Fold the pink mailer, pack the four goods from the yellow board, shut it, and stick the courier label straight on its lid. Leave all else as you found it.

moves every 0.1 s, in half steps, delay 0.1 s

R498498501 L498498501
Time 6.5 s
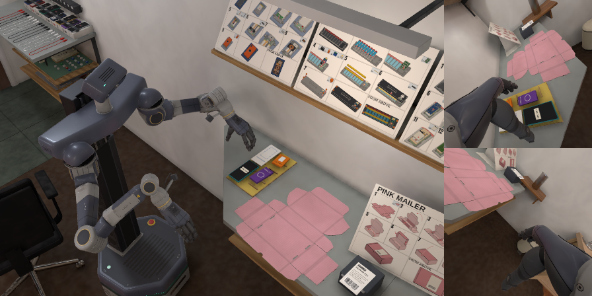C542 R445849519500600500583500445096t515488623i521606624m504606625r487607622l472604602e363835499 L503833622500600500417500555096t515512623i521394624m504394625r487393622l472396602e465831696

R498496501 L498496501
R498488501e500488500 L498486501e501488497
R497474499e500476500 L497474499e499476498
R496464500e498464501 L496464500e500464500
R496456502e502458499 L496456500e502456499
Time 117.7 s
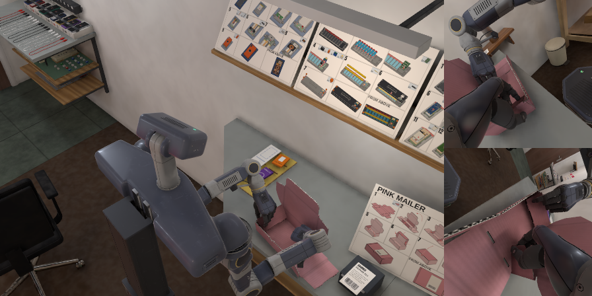C542 R566878518535590528428507569000t526552618i518559625m505549621r488555622l475556609e504841454 L524871543496600496449501586015t515473624i515430626m506456571r490459563l479460557e450838537

L501508502500494500500
L499512503501492502500t500494499l500500499
L498516505501490502500t500497500i500506499
L498518505503490501500
L498516505
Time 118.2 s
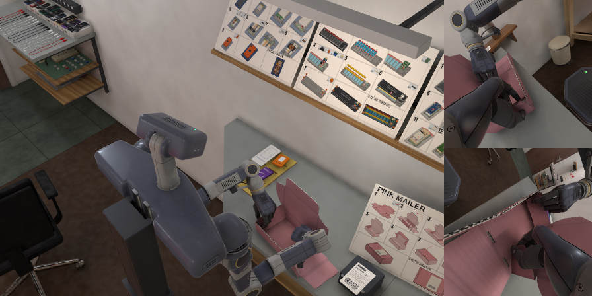C542 R566878517535590528428507569000t526552618i518559625m505549621r488555622l475556609e504841454 L524872543496600496443501582009t516469623i516432624m506456571r490460563l478460557e448838536

L498514505
L497514508
L497516508
hold
L495518509
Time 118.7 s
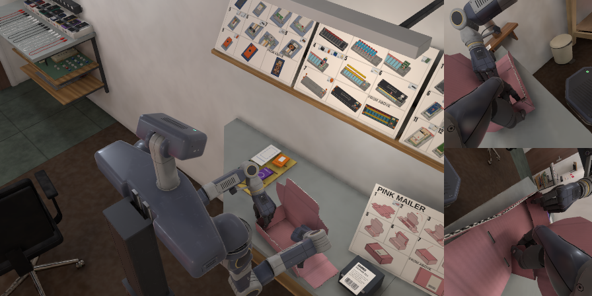C542 R566878517535590528428507569000t526552618i518559625m505550621r488555622l475557609e504841454 L524873543497600497443501582009t516469623i515432625m506456570r490460563l478460557e448839536

hold
L496520511m500501501
hold
L494518511
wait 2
L495516509
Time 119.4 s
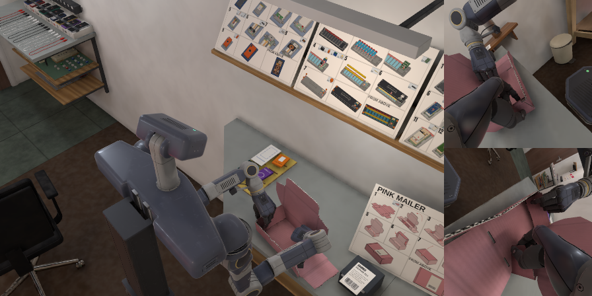C542 R566878517535590528428507569000t526552618i518559625m505550621r488555622l475557609e504841454 L524873543497600497443501582010t516469623i515432625m506455569r490460563l478460557e448839536

L495512509500496504500
L495510509m500501501
L495508509502496504500m500501500r500500499
L497506508l501500499
L497504508m500501498r500499498
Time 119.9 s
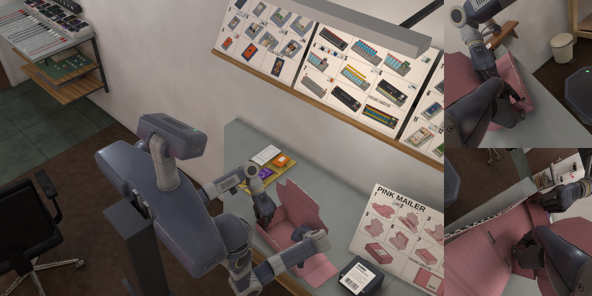C542 R566878517535590528428507569000t526553618i518559625m505550621r488555622l475556609e504841454 L524873543495600498441499581010t516468623i515432625m506456570r490460562l479460556e448839536

L499502507501498502500l500499498
L499500507501496502500m500500497r499499498
L500498504503496501500t500499500m500500497r499499498l500499498
L500498504t499500500i501505499m500500498
L499496503501498502500t500500499i500502500m500500501r501500500l501500500
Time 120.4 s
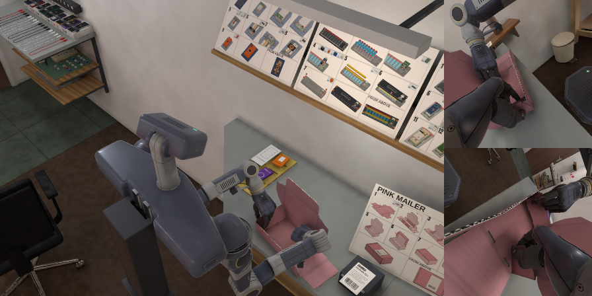C542 R566878518535590528428507569000t526553618i518559625m505550621r488555622l475556609e504841454 L524872543495600499439498580010t515468624i515431625m506456566r490458559l478459554e448839535

L499496503501496502500t500501500i500499500m500500502r501501501l500501501
L498496501501482502500
L495498498500466500500r500500501
L492500497500460500500t500502500i500499500
L490502498500458500500t500503500i500498500
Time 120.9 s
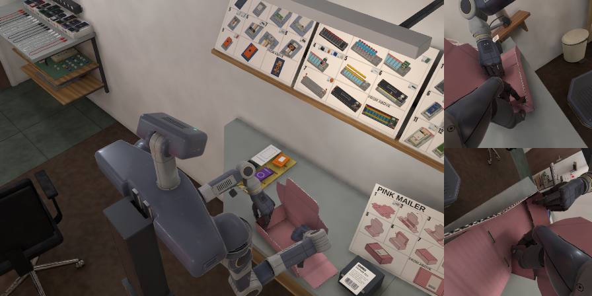C542 R566878518535590528428507569000t526553618i518559625m505550621r488555622l475556609e504841454 L522871543494600498424497564012t515469623i515428625m506456568r491459561l478460555e443840532

L491502495500458500500i500498500
L493502494498460501500t500502500
L495502494498460501500
L497502493496458502500
L497502493496460502500i501501499
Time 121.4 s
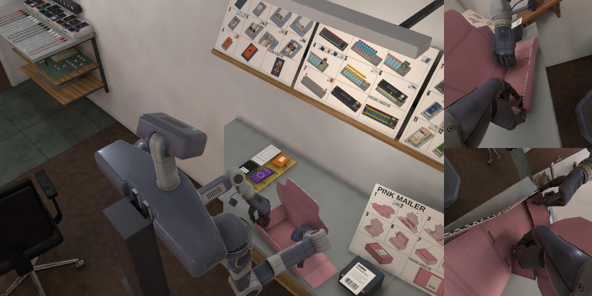C542 R566878518535590527428507569000t526553618i518559625m505550621r488555622l475556609e504841454 L521871541495600494404497529017t515472623i515424626m506456568r491459561l478460555e433842526

L497502495498460501500t500502501i500502500m500500506r499501505l501501505
L499502494498458501500t500499500i500506499m500500504r499501503l501501503
L501502493498458501500m500500501r500500501l501500501
L501502493498460501500t500499500m500500497r500499498l500499498
L500502496498462501500t500499500i500504500r500500497
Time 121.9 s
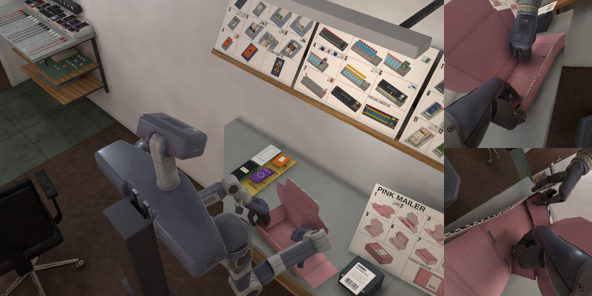C542 R566879517535590528428507569000t526553618i518559625m505550621r488555622l475556609e504841454 L521871539498599490400497491016t515472624i515426625m506456571r490459563l479460557e426843522

L499502498498476501500t500501500m500500498r500500498l500500498
Li500504500l500500499
Lt500505501i499503500m500500505r500500502l500500502
Li499504500
Ll500500503
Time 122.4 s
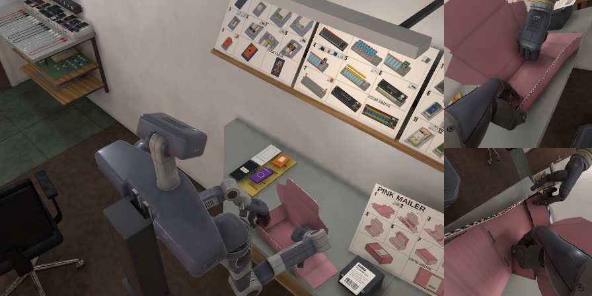C542 R566879517535590528428507569000t526553618i518559625m505550621r488555622l475556609e504841454 L521871538499599489402497480019t515476624i515427626m506457573r490459563l478460557e424843521

L502502504500504504500i500505499r500500502
L504502505501508506500t500498500i500507500r500501503l501501502
L505504506501508506500t500495499i500506499r500500501l501501501
L504504505501510506500t500494499i500505499m500500497r500500498l500500498
L503504505499510507500t500499500i500502499m500500501r500500501l500499500
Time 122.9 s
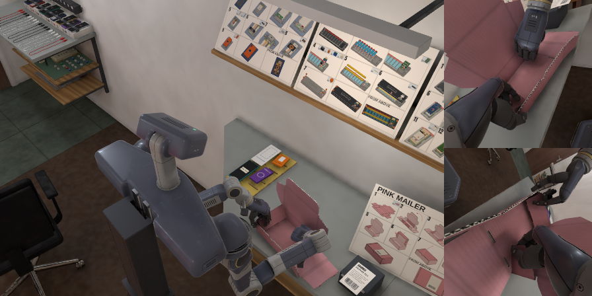C542 R566879517535590528428507569000t526553618i518559625m505550621r488555622l475556609e504841454 L522871539495599490401494486015t515473624i515431625m506456573r490460565l479461559e428843523

L503502507499510507500t500502500i500505500m500500501l500500501
L505502506501510506500i500504500r500500502
L505502506501506506500i499504500
L503504505503498505500t499495499i500502499m500500499r500500499l500500499
L499504507503488505500t499493499i500502499m500500497r500500497l500500498
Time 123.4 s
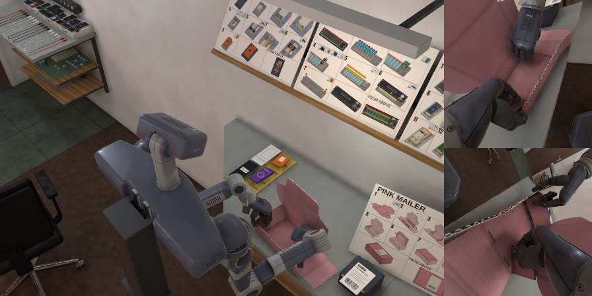C542 R566879517535590528428507569000t526553618i518559625m505550621r488555622l475556609e504841454 L523871539489599491401489491016t516477624i516434625m507456574r490460566l479461560e432842525

L497504508502482504500i500503499l501500497
L498504510503482503500m500500497r500500497
L498504510504482505500m500500497r500499498l500499498
L497504508504482505500r500499498l500499498
L496504511503480503500m500500498
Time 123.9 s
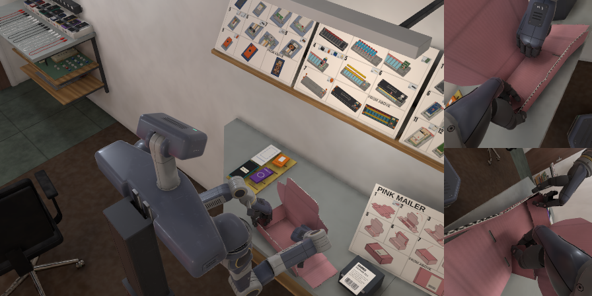C542 R566879517535590528428507569000t527553618i518559625m505550621r488555622l474556609e504841454 L523871540488599491404487476012t515472624i516433625m507456570r490459562l479460556e432843525

L495504509502482504500
L495504509502488504500t500498500r500500499
hold
L494504507
Lt500499500
Li499504499
hold
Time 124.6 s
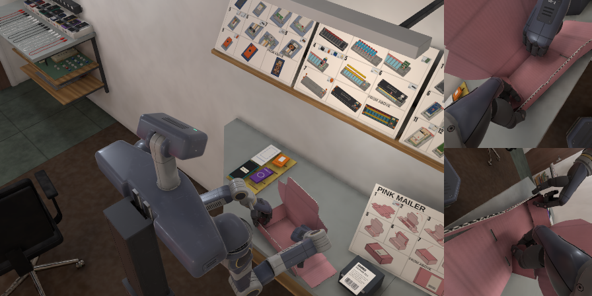C542 R566879518535590528428507569000t527554618i518560625m505550621r488555622l474556609e504841454 L522871540488599491407486467010t515470624i516433625m507456568r490459561l479460555e432843524

Lt500498499i499505499
L499502503i500506499m500500499l500500499
L504500498r499499499
L506498495t500498500
L507496492t500497500m500500499r500499499
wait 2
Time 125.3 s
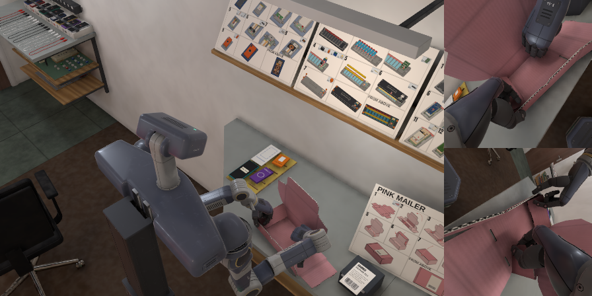C542 R566879518535590527428507569000t527554618i518559625m505550621r488555622l474556609e504841454 L524870539488599492407486466007t515469624i516438624m507456567r490458560l478460554e433842525

Li499501500m500500501
Lr500500501
hold
Lt500497500i500501500
hold
Ll500500501
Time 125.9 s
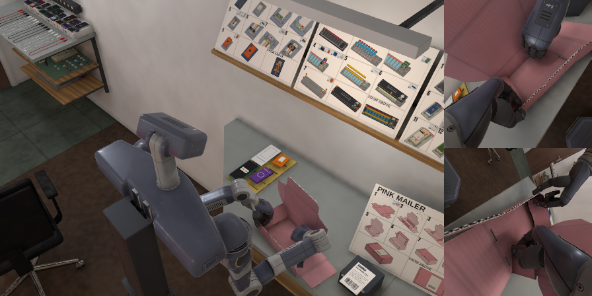C542 R566879518535590527428507569000t527554618i518559625m505550621r488555622l474556609e504841454 L524870539488599492407486466006t515469624i516439625m507457567r490458560l479460554e433842525

Lt501496499i500502500
hold
hold
Li500502499
hold
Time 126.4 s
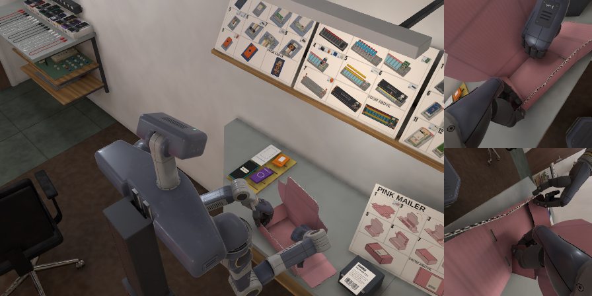C542 R566879518535590527428507569000t527554618i518559625m505550621r488555622l474556609e504841454 L524870539488599492407486466003t515467624i516441624m507456567r490458561l478460555e433842525

hold
Li500501500
L502500499
L501498497
hold
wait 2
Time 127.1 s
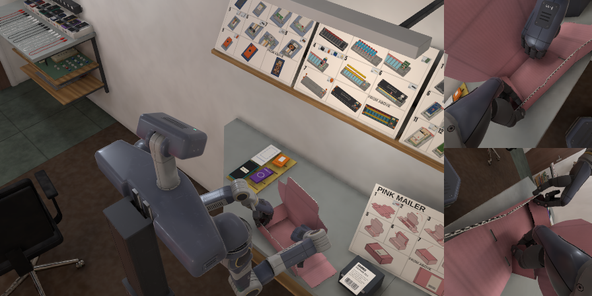C542 R566879518535590527428507569000t527554618i518559625m505550621r488555622l474556609e504841454 L524870538488599492407486466002t515466624i516442624m507456567r490458561l478460555e433842525

L503502503t500498500
L505504506
L502504510
L497506512t500497499
L495508513
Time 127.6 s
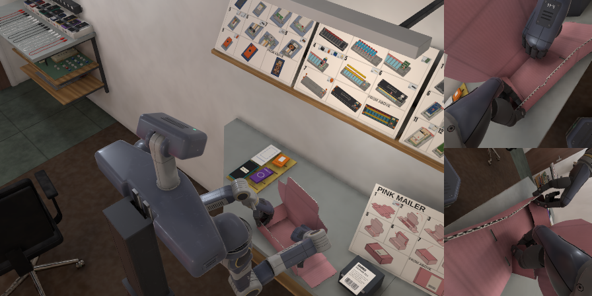C542 R566879518535590527428507569000t527554618i518559625m505550621r488555622l474556609e504841454 L524871540488599491407486466001t516466624i516443624m507456567r490458561l478460555e434842525

L494508516
L492506517
L492504517t500497499i500501500l501500499
L494504511r500500499
Lm500500499
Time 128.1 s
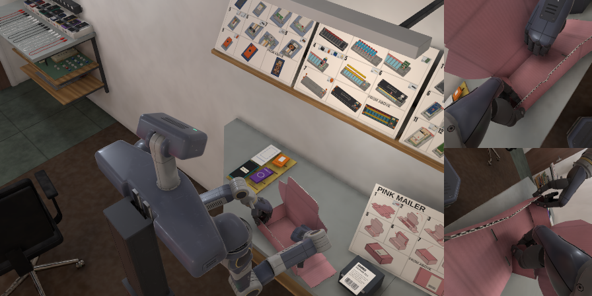C542 R566879518535590528428507569000t527554618i518560625m505550621r488555622l474556609e504841454 L523871542488599491407486467000t516464623i517442624m507456568r490458560l479460554e433842525

hold
Lr499500499
hold
Ll500499499
L501500502500500500500
hold
L499502503
hold
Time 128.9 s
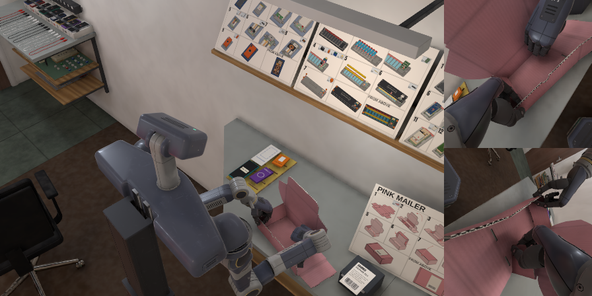C542 R566879518535590527428507569000t527554618i518560625m505550621r488555622l474556609e504841454 L523871542489599491407486467000t516464623i517443624m507456567r490458559l478459553e433842525

L500500500500500500500
hold
Lt500498500
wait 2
Lt500496499i500503499m500499499r500500499
Lt500497499
Lt500498499i500502499
Lt500502500i500498500m500501503r500501503l500500502
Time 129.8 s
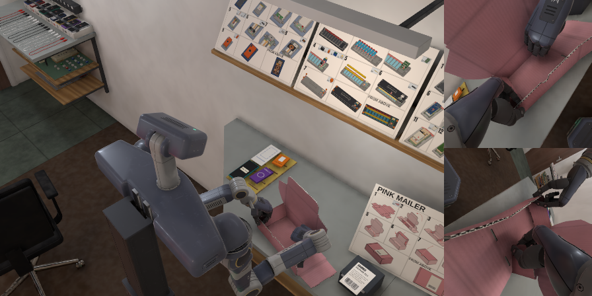C542 R566879518535590527428507569000t527554618i518560625m505550621r488555622l474556609e504841454 L523871541489599491407486467000t516463623i516444624m507455566r490458558l478459553e432842525

Lt499505501i499494502m500501504r500500504l501502504
Lr500501503
Lt499508501i498490502m499500502r500500502l500501503
Lt500505501i498491501m499500502r500500502l500500502
Lt500503500i498491500m500500502r500500502
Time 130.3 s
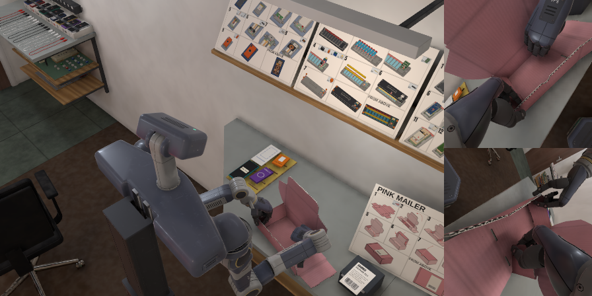C542 R566879518535590527428507569000t527554618i518560625m505550621r488555622l474556609e504841454 L523871541489599491407486467010t515471625i516436625m506457570r490459563l478461558e432842525

Lm500500502r500500502l501500502
Li499495500m500500502r500500502
Lt500502500i499495500m500500502
Lt500503500i499495500m500500502r500501501
L501502502
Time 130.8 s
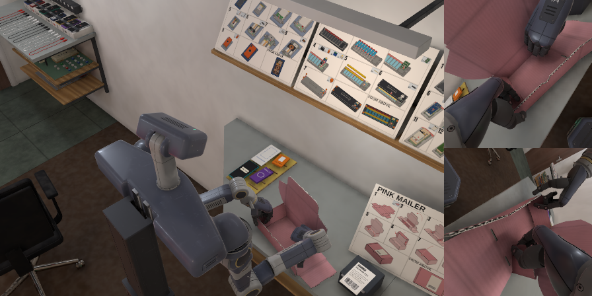C542 R566879518535590527428507569000t527554618i518560625m505550621r488555622l474556609e504841454 L523871541489599491407486467014t515473624i515430625m506457574r490459566l479461560e432842525

L497502503
L493504508501500502500i499499501
L493506508502498504500
L492506506i499501501
Li499502500
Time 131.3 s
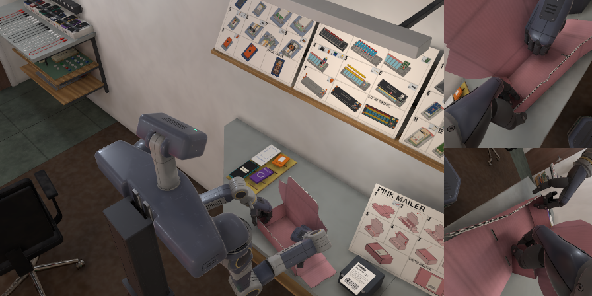C542 R566879517535590528428507569000t527554618i518560625m505550621r488555622l474556609e504841454 L522871542488599492407486467017t515474624i515428626m506457574r490460566l479461560e432842525

Li499503500
Li499504499
L494506505i499505499
Lt500501500
L494506505500502500500t500502500i498504499
L492504506501508497500
L490504507503510497500i499504499
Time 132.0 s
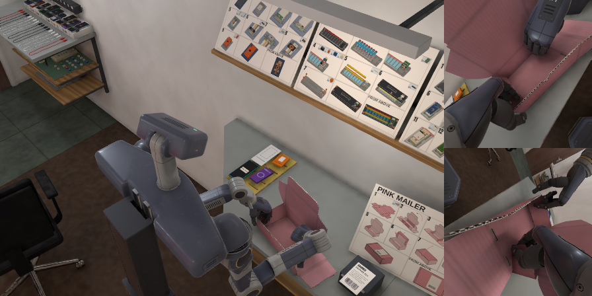C542 R566879518534590528428507569000t527554618i518560625m505550621r488555622l474556609e504841454 L522871542490599492405488470019t515476624i515427626m506457574r490460566l479461560e431843524

L491502509503512497500
L493502510501520497500i499506498
L494504511501530497500i499507498
L495504513501536497500
L495502513502538499500i500507499
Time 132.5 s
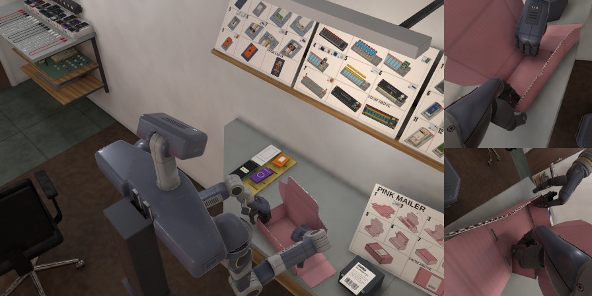C542 R566879518535590528428507569000t527554618i518560625m505550621r488555622l474556609e504841454 L521871543493600496400492494019t515476624i515428625m506457574r490460566l479461560e430843524

L498502514500538500500
L498504514499538498500i500507499
L500504513499538498500
L500504513499538498500
L500504513499540498500i500506499m499499502
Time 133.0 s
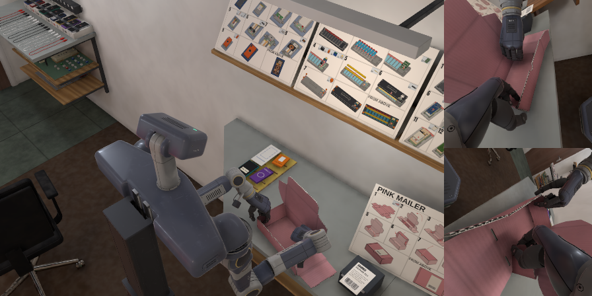C542 R566879518535590528428507569000t527554618i518560625m505550621r488555622l474556609e504841454 L521871545493600498404494527018t515476624i515430625m506457573r490460566l479461560e434842526

L501504513497540499500
L503504512496538500500
L504504514496538500500
L505506511497540499500
L505506511497540499500
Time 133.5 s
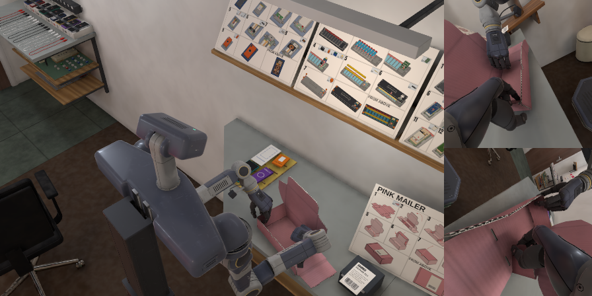C542 R566879518535590528428507569000t527554618i518560625m505550621r488555622l474556609e504841454 L522871547495600498423497564018t515476624i515430625m506457573r490460566l479461560e443840533

L505506511497540499500m500499503
L507506510497538499500
L504506509500528500500m501499503
hold
Li500505500m500500504
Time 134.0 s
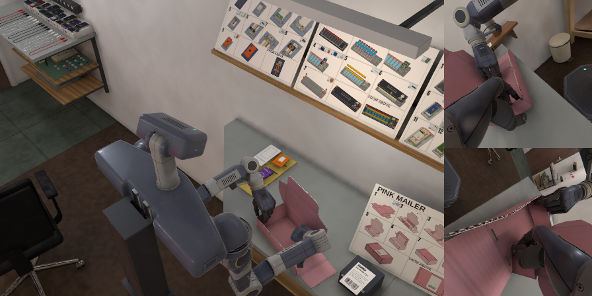C542 R566879518535590528428507569000t527554618i518560625m505550621r488555622l474556609e504841454 L523871548496600498444499583018t515476624i515430625m507456573r490460566l479461560e450837538

L500506504498500501500
hold
L502506504501500502500i501505499
Lm500499503
Li501506499m500499502
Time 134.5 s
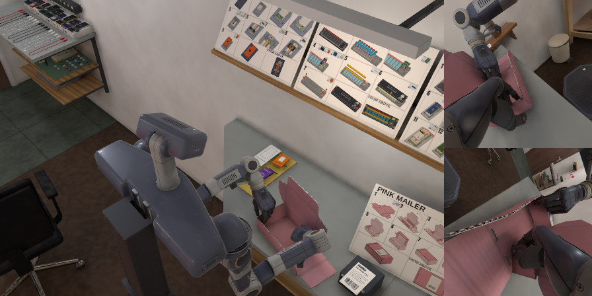C542 R566879518535590527428507569000t527554618i518560625m505550621r488555622l474556609e504841454 L524871548496600498445499583017t515476624i515430626m507457574r490460566l479461560e450837539

Lt500495500i500502499m500499501
Li500501500m500499500
L500506504
Lt500496500i500501500
Lt500496500i500501500
hold
